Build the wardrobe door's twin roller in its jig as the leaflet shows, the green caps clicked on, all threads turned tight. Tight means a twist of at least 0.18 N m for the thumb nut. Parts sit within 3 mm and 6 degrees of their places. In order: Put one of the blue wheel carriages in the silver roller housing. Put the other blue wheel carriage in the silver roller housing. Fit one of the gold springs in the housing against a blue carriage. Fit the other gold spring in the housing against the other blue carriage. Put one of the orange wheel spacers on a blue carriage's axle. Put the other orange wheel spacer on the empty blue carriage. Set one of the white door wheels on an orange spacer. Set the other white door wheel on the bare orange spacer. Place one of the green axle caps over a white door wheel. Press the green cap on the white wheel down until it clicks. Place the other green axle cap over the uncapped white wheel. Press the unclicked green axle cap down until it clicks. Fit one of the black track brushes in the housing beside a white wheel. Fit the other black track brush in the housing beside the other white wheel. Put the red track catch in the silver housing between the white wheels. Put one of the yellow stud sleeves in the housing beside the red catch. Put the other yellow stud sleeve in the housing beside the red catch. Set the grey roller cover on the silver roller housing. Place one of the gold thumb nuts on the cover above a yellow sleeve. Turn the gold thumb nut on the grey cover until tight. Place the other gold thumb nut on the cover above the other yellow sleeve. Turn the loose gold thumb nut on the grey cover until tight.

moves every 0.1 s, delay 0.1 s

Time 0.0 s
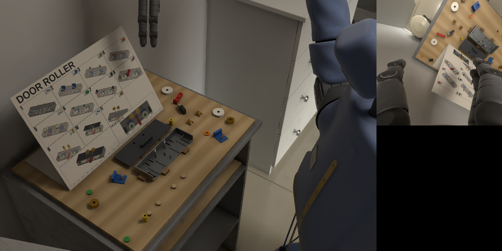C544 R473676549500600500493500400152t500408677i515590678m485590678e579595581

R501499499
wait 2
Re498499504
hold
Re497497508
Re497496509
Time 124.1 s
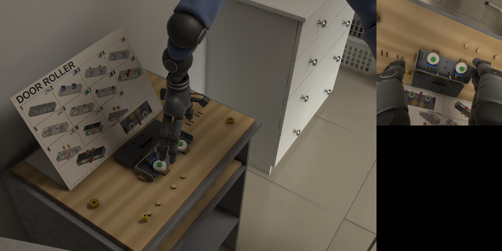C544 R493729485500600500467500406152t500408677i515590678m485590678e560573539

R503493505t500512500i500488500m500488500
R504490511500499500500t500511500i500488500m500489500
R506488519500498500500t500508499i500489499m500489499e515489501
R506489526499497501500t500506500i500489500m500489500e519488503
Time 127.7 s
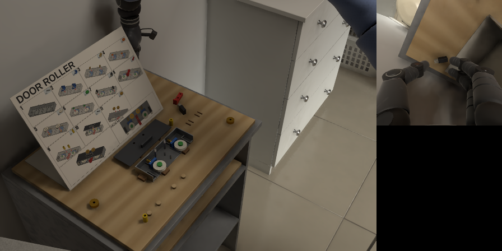C544 R451735566497600493489493401046t500465676i515533678m485533678e550590544

hold
R501498499
hold
hold
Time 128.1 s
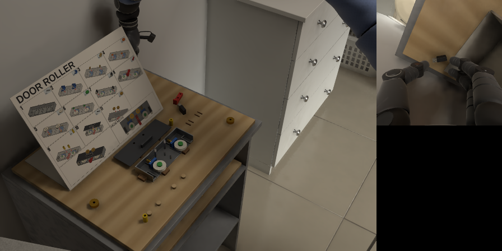C544 R450735566497600494489493401046t500465676i515533678m485533678e550590544

hold
hold
R501498499
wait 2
R502502500500499500500
R502507499
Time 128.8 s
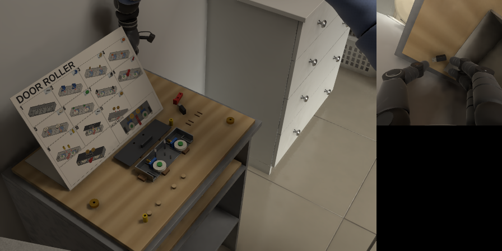C544 R450735566497600494489493401046t500465676i515533678m485533678e550591544

R502512499
R502514499
R502512500
R502507500
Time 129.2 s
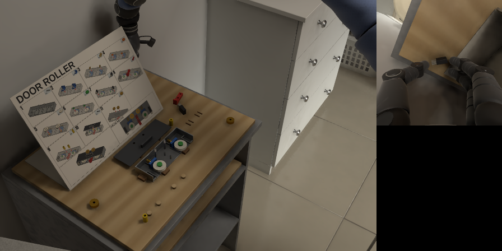C544 R450741565497600493490493401046t500465676i515533678m485533678e548594545

hold
hold
Rt500504500i500496500m500496500
R501498499i500495500m500495500
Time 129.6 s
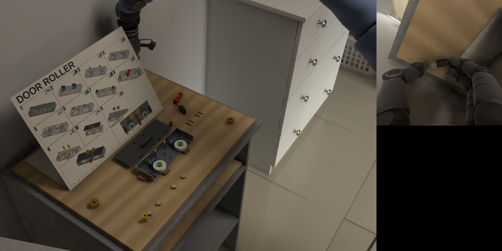C544 R451743566497600494490493401046t500465676i515533678m485533678e548595545

Rt500505500m500495500
Rt500504500i500495500m500495500
Rt500504500m500496500
Rt500501500i500499500m500499500
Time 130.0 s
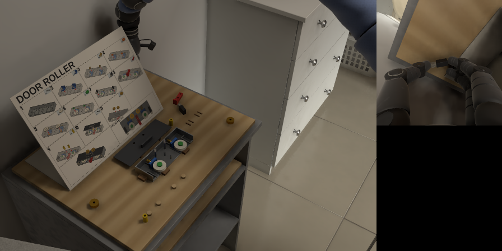C544 R450743565497600494490493401035t500470677i515528678m485527678e548595545

Rt500504499i500497499m500499499
Rm500499499
Rt500505499i500495499m500497500
R501497499m500498500
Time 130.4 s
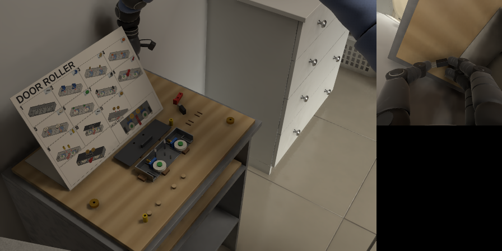C544 R450743565497600494490493401033t500471676i515528678m485525677e548595545

R501494499
R501488500t500504499i500493499m500498500
R502483500
R502483499
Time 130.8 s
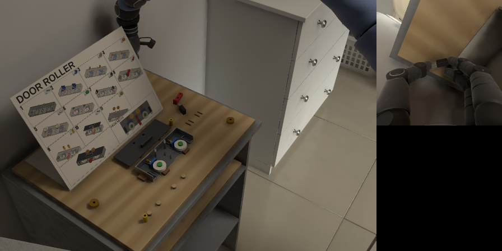C544 R450739565497600494490493401031t500472676i515528679m485523677e549592545

R502486499
R501492500
hold
hold
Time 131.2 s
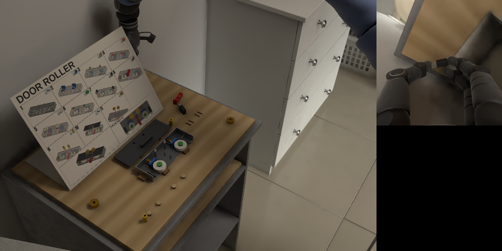C544 R450736565497600494490493401031t500472676i515528679m485522677e550591544

hold
R507492503
R516487506
R531485506
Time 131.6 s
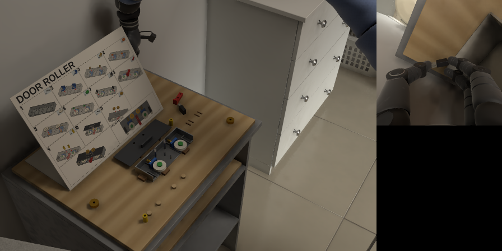C544 R453734567497600494490493401031t500472676i515528679m485522677e553588545

R544486503500499500500
R553488493500496500500e530475504
R556492481500493500500e529473500
R554496469501485500500
